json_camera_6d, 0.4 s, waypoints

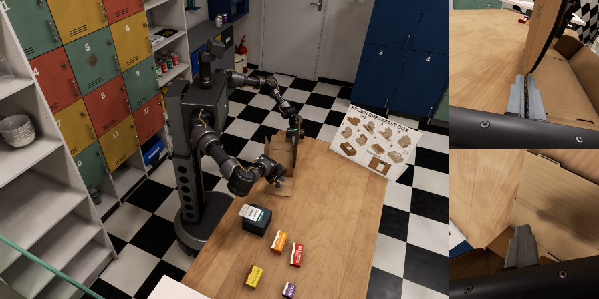R 319 163 1730, 53 39 76, -75 63 20, 0. L 437 -31 1963, -18 75 -63, -98 -10 16, 2. Base. Camera 1305, -3 -77 -64
{"right": {"position": [0.319, 0.163, 1.730], "rotation": [0.403, 0.669, -0.624, -0.748, 0.634, 0.197], "gripper": 0.000}, "left": {"position": [0.437, -0.031, 1.963], "rotation": [-0.059, -0.650, -0.758, -0.983, -0.096, 0.159], "gripper": 0.002}, "base": [0.000, 0.000, 0.000]}

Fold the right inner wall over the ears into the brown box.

{"right": {"position": [0.299, 0.194, 1.667], "rotation": [0.879, 0.228, -0.419, -0.335, 0.920, -0.202], "gripper": 0.000}, "left": {"position": [0.436, -0.029, 1.964], "rotation": [-0.059, -0.648, -0.759, -0.983, -0.095, 0.158], "gripper": 0.000}, "base": [0.000, 0.000, 0.000]}
